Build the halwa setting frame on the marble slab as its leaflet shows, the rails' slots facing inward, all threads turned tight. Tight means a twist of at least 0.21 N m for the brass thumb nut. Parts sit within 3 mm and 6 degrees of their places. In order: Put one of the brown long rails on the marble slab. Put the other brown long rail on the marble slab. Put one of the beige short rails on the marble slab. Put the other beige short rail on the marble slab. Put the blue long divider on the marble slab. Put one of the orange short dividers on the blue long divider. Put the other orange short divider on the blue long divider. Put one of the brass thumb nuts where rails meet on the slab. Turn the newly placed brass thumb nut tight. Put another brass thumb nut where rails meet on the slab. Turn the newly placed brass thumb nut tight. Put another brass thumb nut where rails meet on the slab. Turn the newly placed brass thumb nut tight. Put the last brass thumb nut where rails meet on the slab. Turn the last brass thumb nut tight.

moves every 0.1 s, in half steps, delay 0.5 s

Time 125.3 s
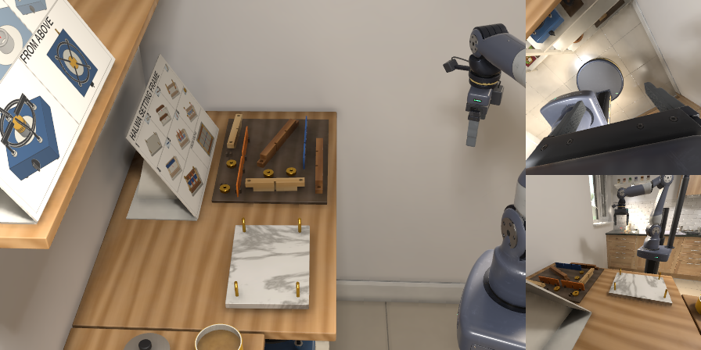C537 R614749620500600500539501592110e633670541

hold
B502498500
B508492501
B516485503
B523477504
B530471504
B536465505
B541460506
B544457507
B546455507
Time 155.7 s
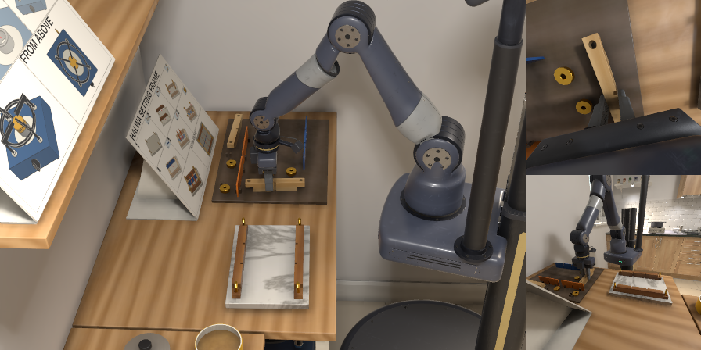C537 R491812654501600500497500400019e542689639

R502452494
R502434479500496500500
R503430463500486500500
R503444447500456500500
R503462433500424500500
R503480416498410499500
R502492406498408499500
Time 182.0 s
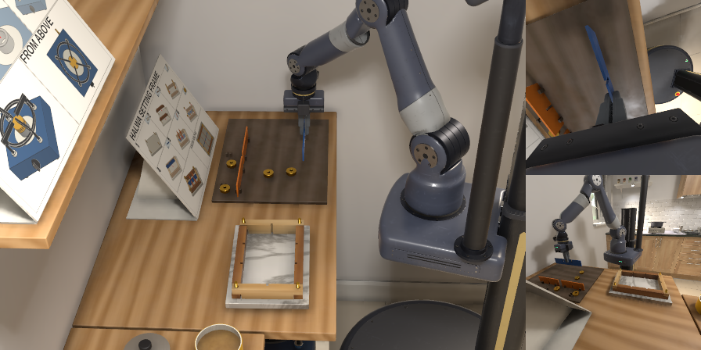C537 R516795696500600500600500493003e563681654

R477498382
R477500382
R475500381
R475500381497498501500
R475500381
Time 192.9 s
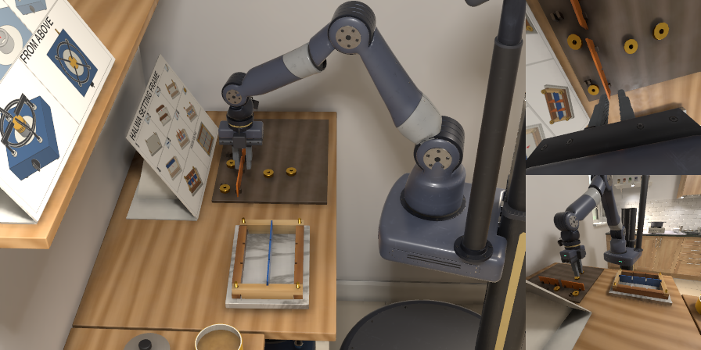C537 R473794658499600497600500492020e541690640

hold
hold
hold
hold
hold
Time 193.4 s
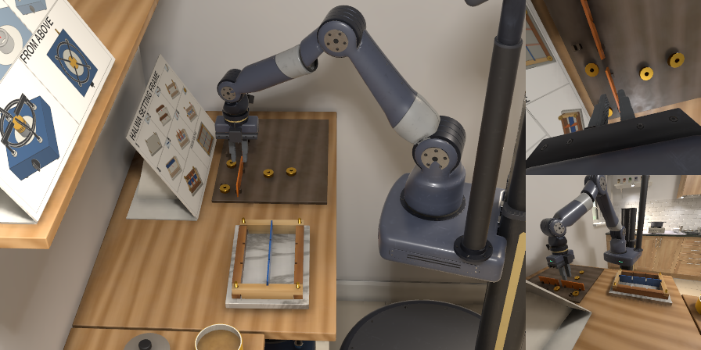C537 R471799668500600500600500492020e537694645

hold
R504498498
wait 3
R503514499
R504528498500498500500
R503534499
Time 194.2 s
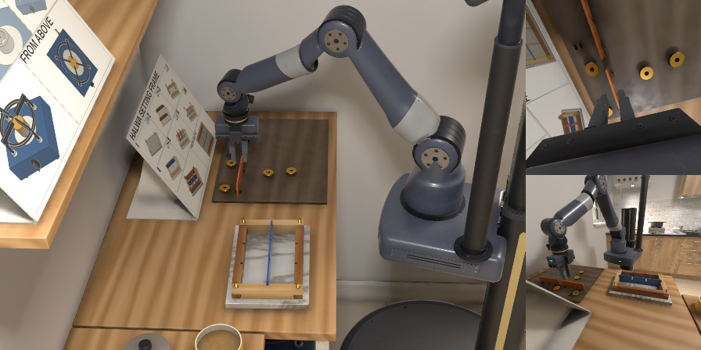C537 R471799667500600500600500492020e538694645

R503532499
R502526501
R503518499
hold
R502500501
hold
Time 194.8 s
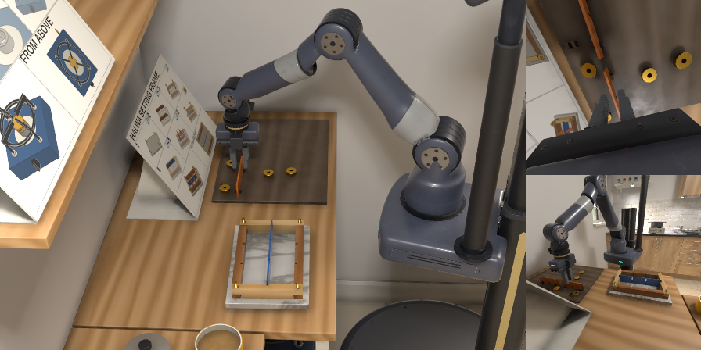C537 R471806667500600500600500493020e535696646

R502498501502500501480
hold
R501498498
hold
hold
hold
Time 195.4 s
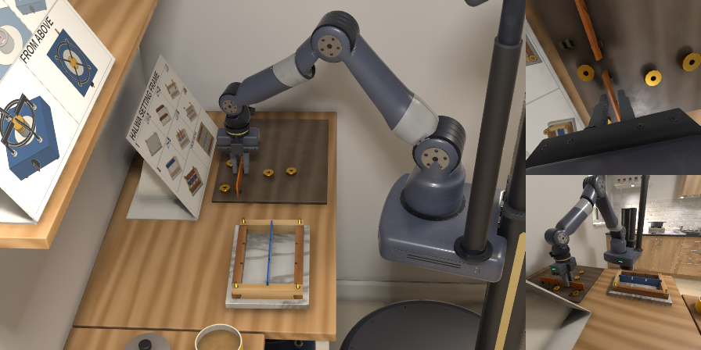C537 R471808667500600500600500493020e534697646

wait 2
R503474499
R502448497
R504428483
R508422467500494500500
R511432436498470499500
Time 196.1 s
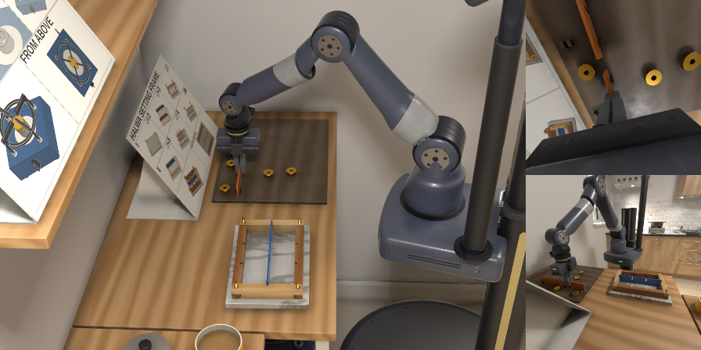C537 R471808667500600500600500493003e534697646

R516452406498446499500
R520474386500436500500
R520490382500438500500
R521498380498442499500
R521500377498442499500
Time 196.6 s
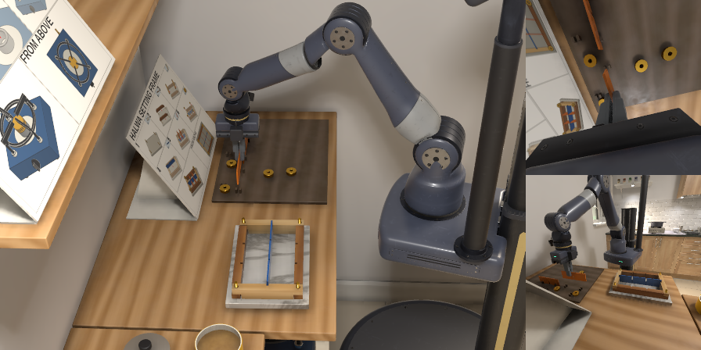C537 R473791659500600500600500503003e542689640

R521500377498440499500
R520498379497440501500
R521498380497442501500
R521498380500442500500
R520500379500442500500
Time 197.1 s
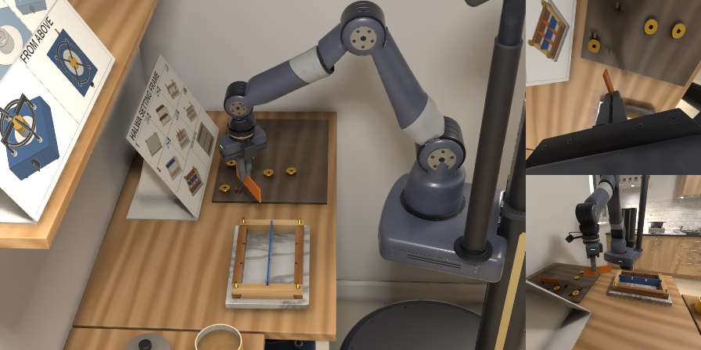C537 R478788627500600500582500557003e548683626

R520502382498442499500
R519504395498442499500
R517510413498448499500
R511520440497468501500
R507526464
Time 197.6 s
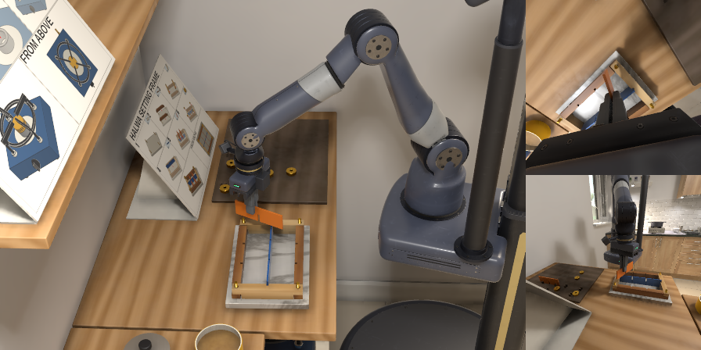C537 R483788594500600500539500592003e551683612

R505516484
R502504497
hold
hold
hold
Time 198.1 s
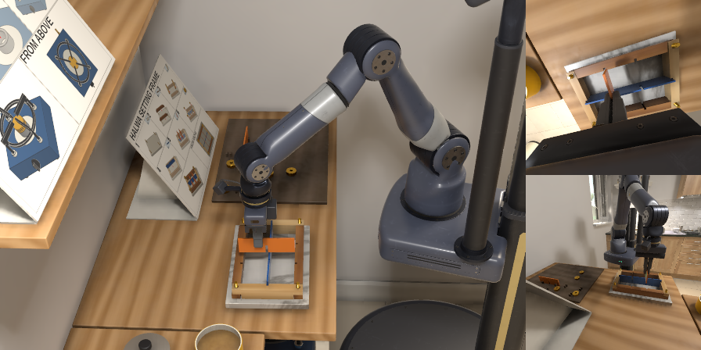C537 R486792573500600499504501600003e549686603

hold
hold
R501498503
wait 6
R505504503
R507510504500498500500
R505516503
R503518502
R502518501
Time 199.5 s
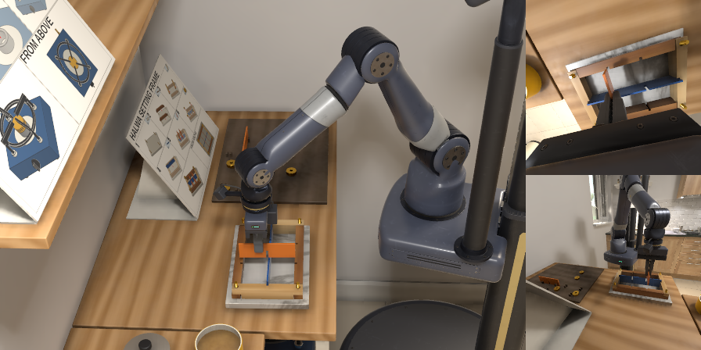C537 R486793572500600499504501600003e549686602

R502514501
R502512501
R502510501
R502510501
hold
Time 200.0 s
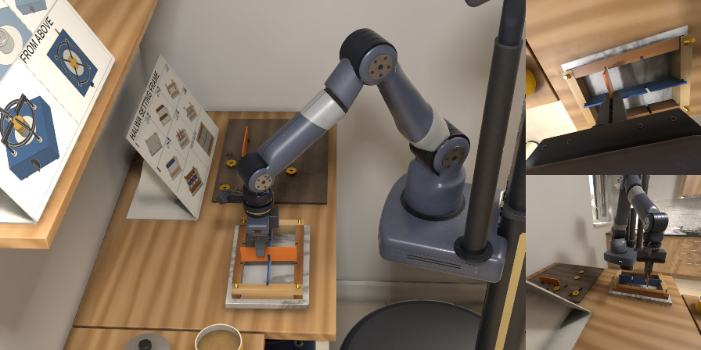C537 R487797573500600499503501600003e547687602

hold
hold
R503492502499500504500
R503480502501500506500
R502466501
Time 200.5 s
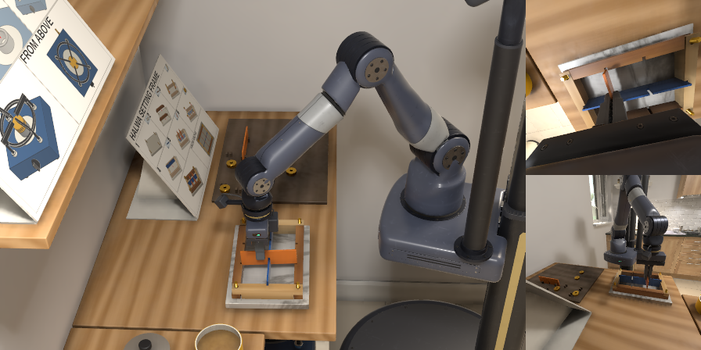C537 R487799572501600499503501600003e546688601

R502462501
R501474503
hold
hold
hold
hold
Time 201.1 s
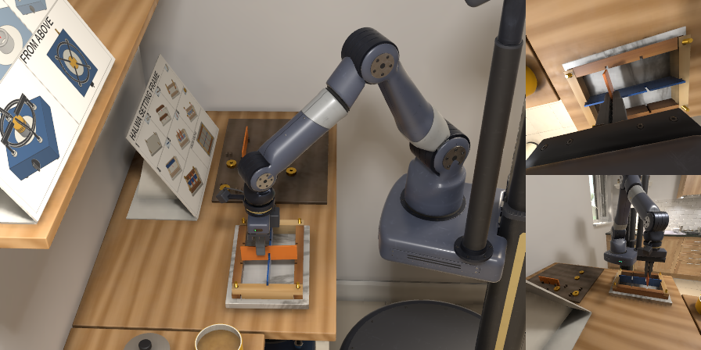C537 R487794572499600500503500600003e549686602

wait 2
R501506498501500503500
R501514498499500504500
R500520500
R501520503
R501518503
R502512501
R502512501
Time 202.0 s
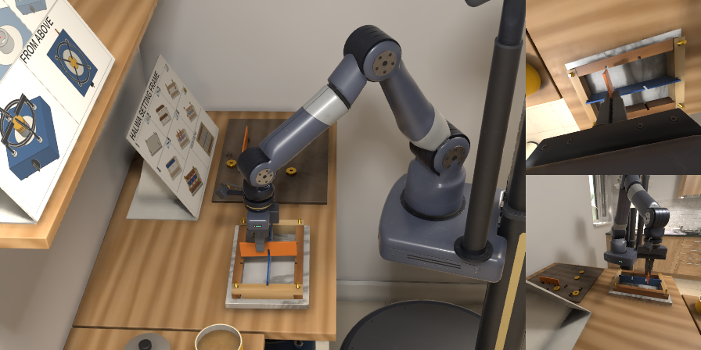C537 R487794572498600500503500600003e549686602

R503512502
R503510502500500500500
hold
hold
R503494502
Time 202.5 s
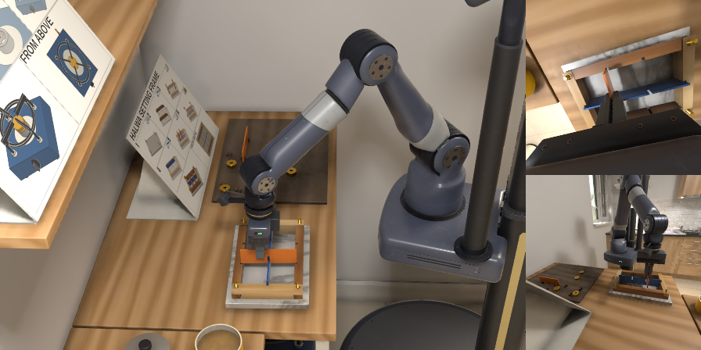C537 R487798572497600500503501600003e547687601

R503480502
R501466503
R501464503
R502478501
hold
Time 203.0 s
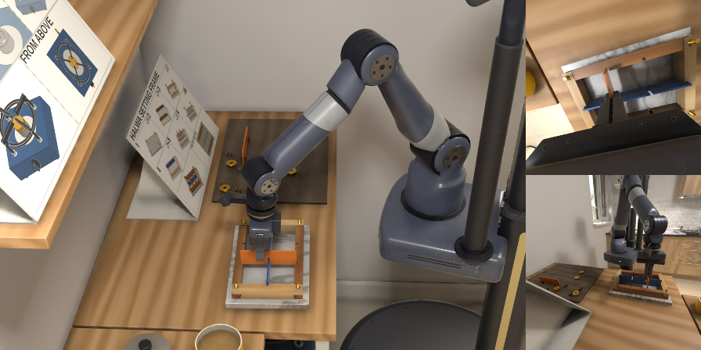C537 R487799572495600500503501600003e548687601

R502498501
hold
hold
hold
hold
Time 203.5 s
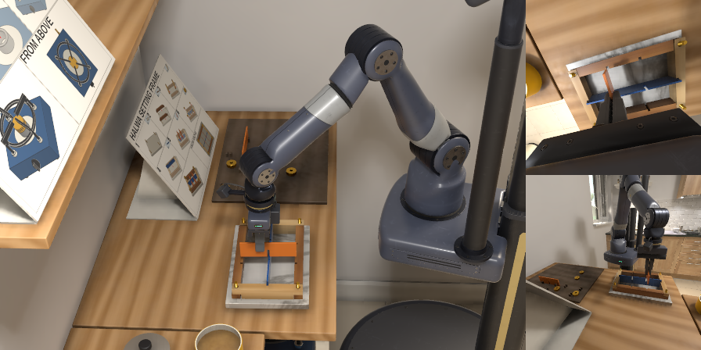C537 R487792572497600499503501600003e550685603

hold
R502506501
R502514501500502500500
R501520503
R501520503
R503516502
R503514502
R502512501
R502510501
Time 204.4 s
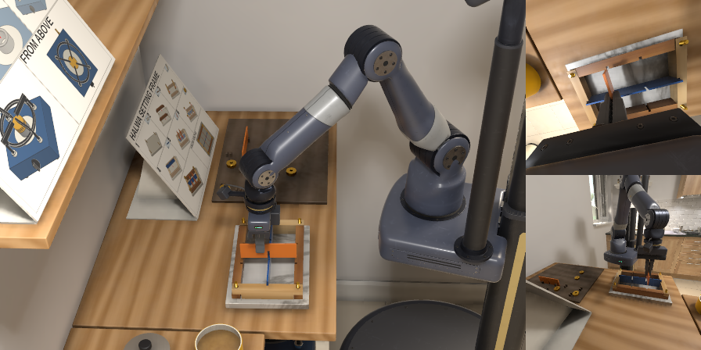C537 R487795572497600500504500600003e549686602

R502506501
hold
hold
hold
R502502501
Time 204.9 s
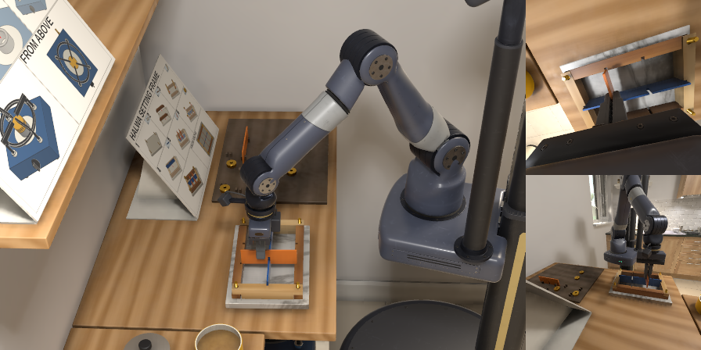C537 R487799572497600500504500600003e547687601

R502504501
R502508501
R502510501
R502508501
hold
hold
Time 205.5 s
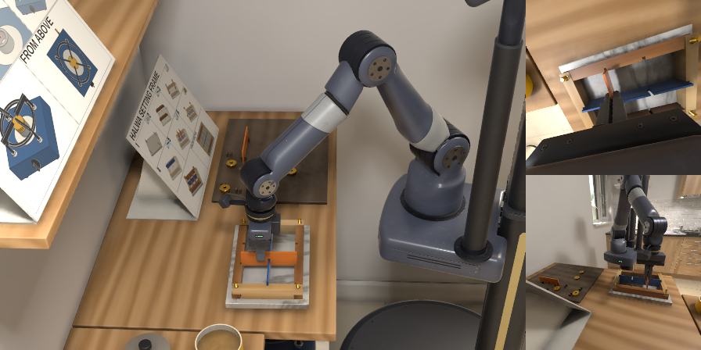C537 R487800572497600500504500600003e547688601

hold
R503508502
R503518502
R502518501
R502512501
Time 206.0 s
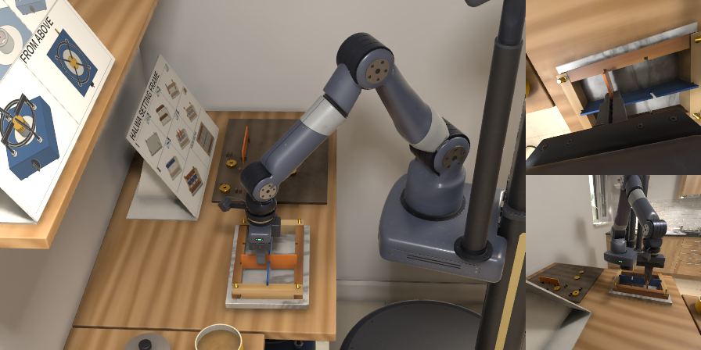C537 R487802572497600500504500600003e546689600

hold
hold
R502500501499500502517
hold
hold
hold
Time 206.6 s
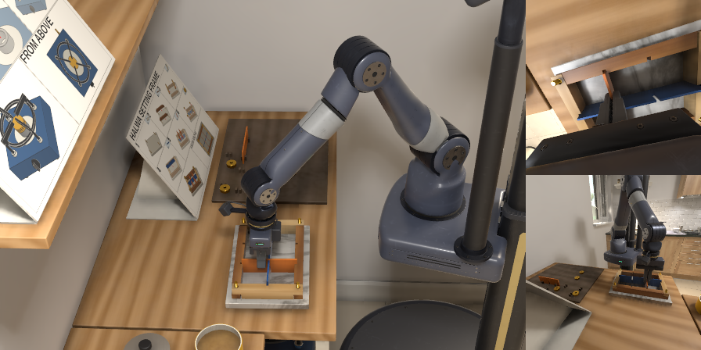C537 R487806572497600500504500600003e544690600

hold
hold
R502474501
R501450506
R499432516500504500500
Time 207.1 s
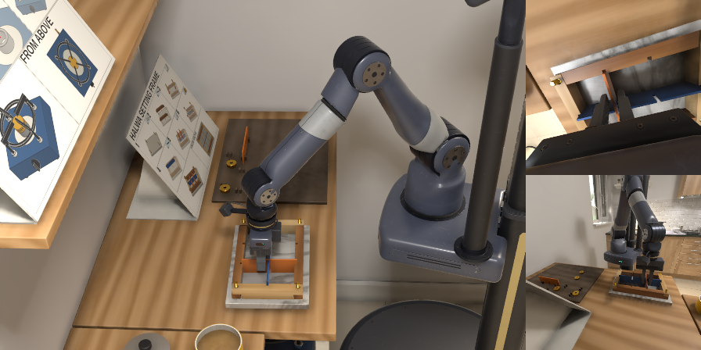C537 R487806572497600499504501600020e544690600

R497430534501510498500
R494450570501524498500
R492482603500536500500
R490498618500542500500
R489500619500542500500
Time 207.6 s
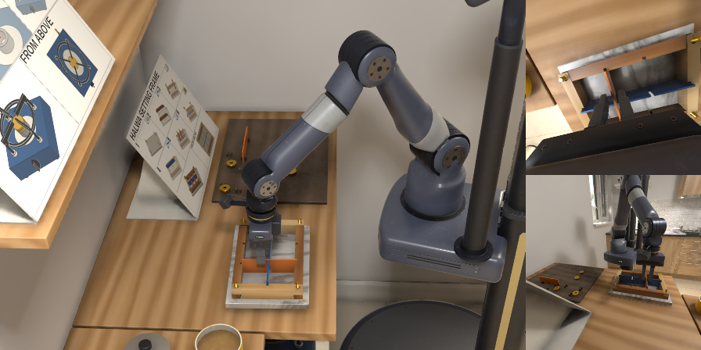C537 R487797574496600499505501600020e549686602

R490502620501542498500
R490502620501542498500
R491502619500540500500
R491502619500540500500
R490502620501542498500
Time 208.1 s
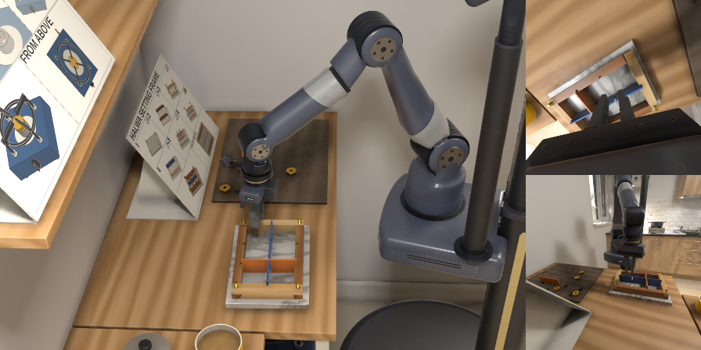C537 R484791599497600500536501593020e552682615

R490502618501542498500
R489502619500542500500
R489502619500540500500
R490502618500540500500
R490502618502542501500
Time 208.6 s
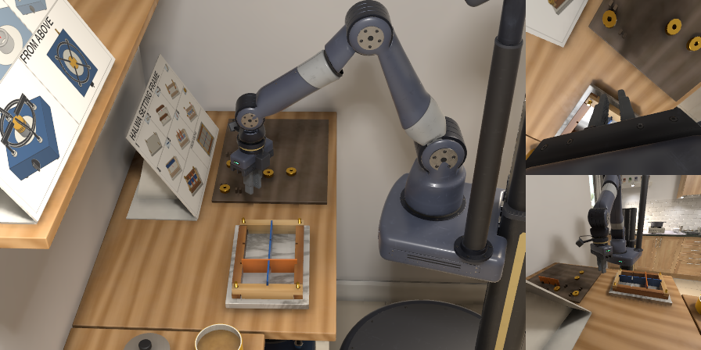C537 R481792632499600500569501572020e549683628

R490502618502542501500
R490504618500542500500
R491504616500542500500
R490504613500542500500
R492506603500540500500
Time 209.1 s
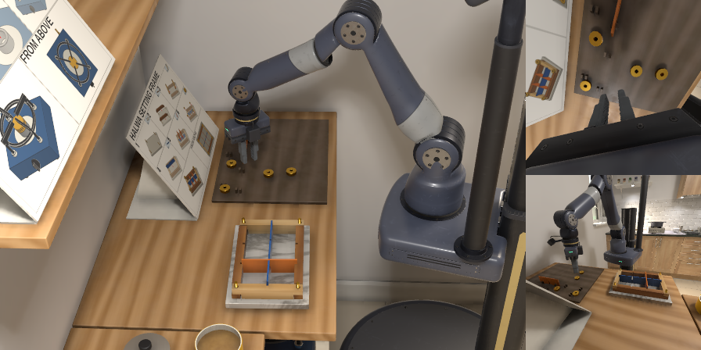C537 R478792665499600500592501540020e545687642

R493512584500534500500
R496522557502520501500
R499526535
R501516517
R501504506500500500500
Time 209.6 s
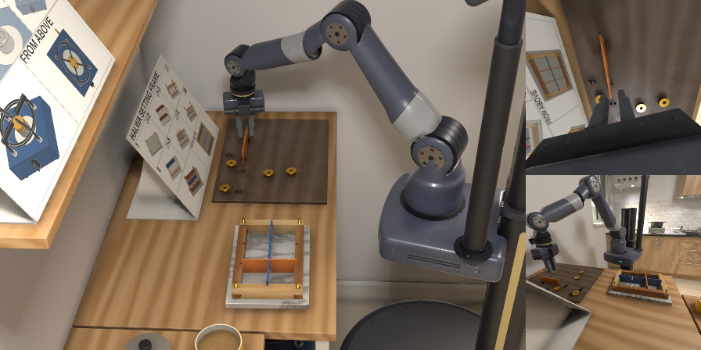C537 R475794696500600499600500501020e540697658

hold
hold
hold
hold
hold
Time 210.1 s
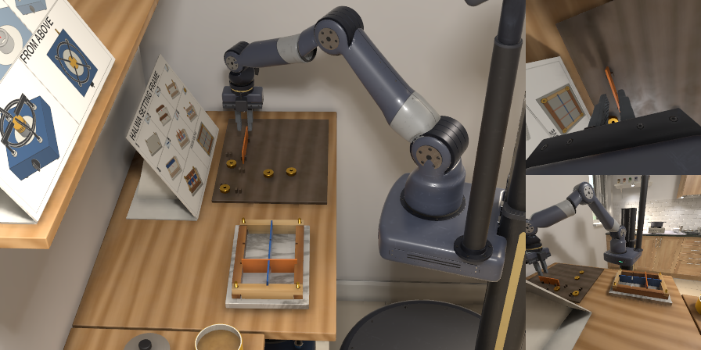C537 R474799705500600500600500492020e537703663

R502498497
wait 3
R503514499501498498500
R503528499
R501534498
R503532499502498501500
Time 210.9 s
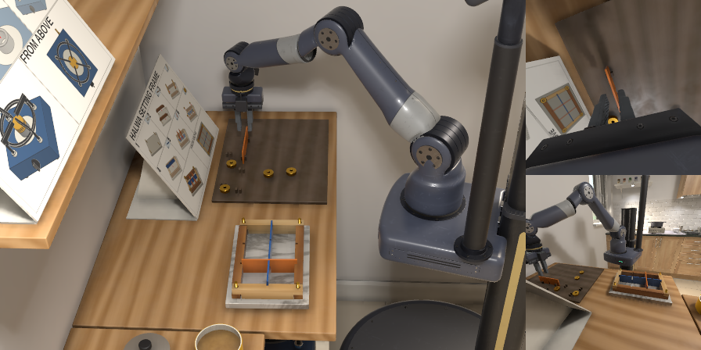C537 R474799705500600500600500492020e537703663

R503526499
R503518499
hold
hold
hold
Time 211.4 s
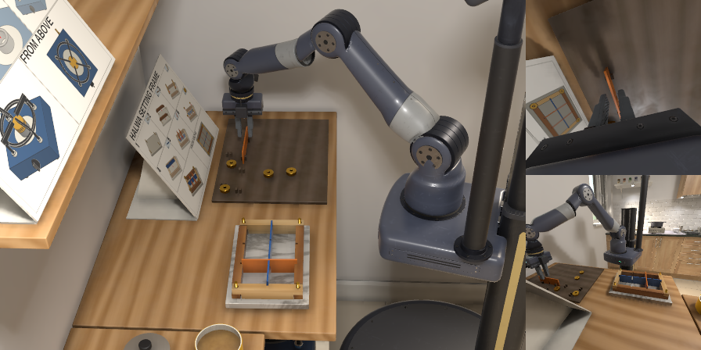C537 R474806704501600500600499493020e535706664

R502498501500500500480
hold
hold
hold
hold
hold
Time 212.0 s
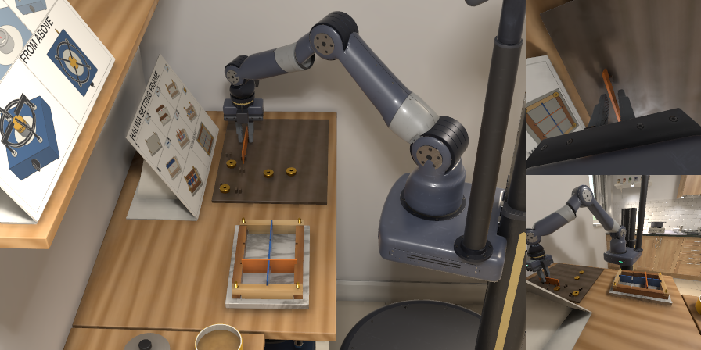C537 R474808704501600501600500493020e534707665

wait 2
R501476498
R502450497
R503430485
R505424467500498500500
R509432439500480500500
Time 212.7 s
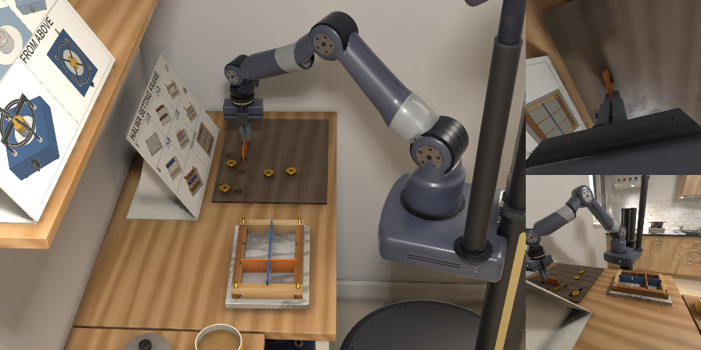C537 R474808705500600501600500493003e534707665

R511448414498458499500
R513470396498450499500
R515488386500452500500
R515498386500454500500
R515498386498454499500
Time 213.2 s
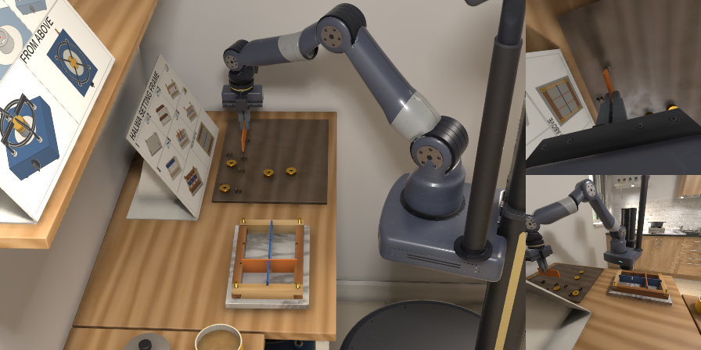C537 R475792697500600501600500500003e540697658

R515498383497454501500
R515498383497454501500
R516498384498454499500
R515498386498454499500
R516498384498454499500
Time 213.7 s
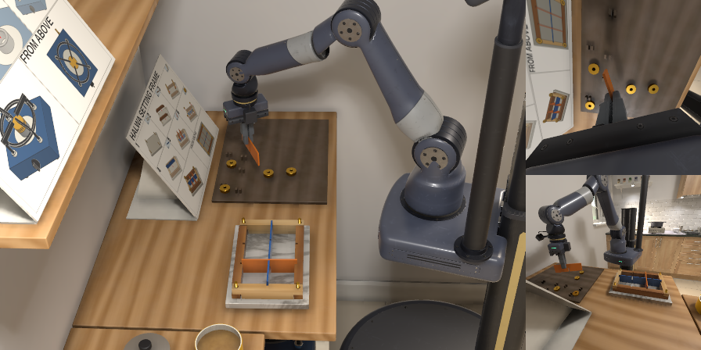C537 R478788667500600501590499544003e546686642

R516498384500454500500
R514498385499454502500
R515500386497452501500
R515500386498452499500
R513500389498454499500
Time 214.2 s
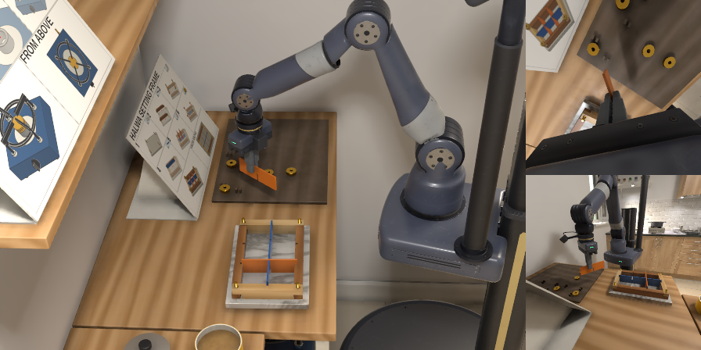C537 R482788635500600500562499578003e551682629

R513504401498456499500
R512510419498460499500
R507520445498476499500
R505526467
R503516485499500502500
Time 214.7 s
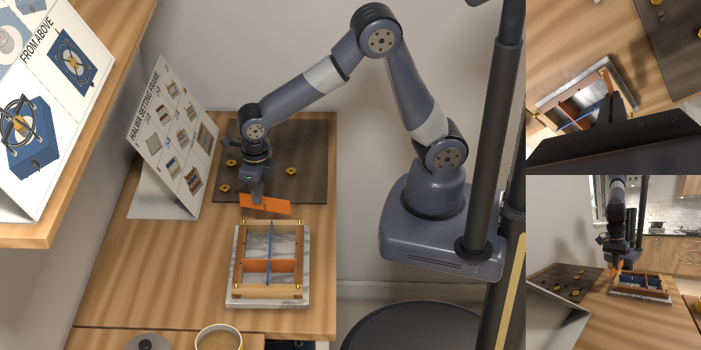C537 R486788603500600500522500597003e553681616

R502504497
hold
hold
hold
hold
